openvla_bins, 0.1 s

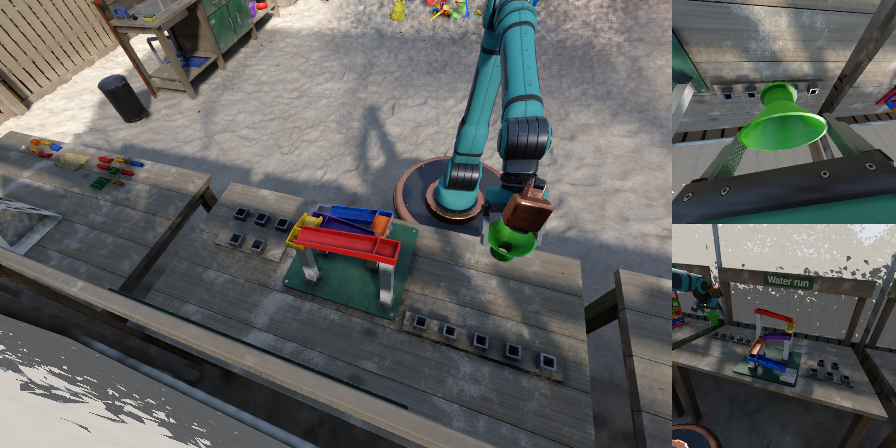R 401 36 700, 7 94 32, 99 -2 -16, 102. Camera 893, -11 -58 -81

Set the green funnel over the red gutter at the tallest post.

111 124 119 129 134 135 218
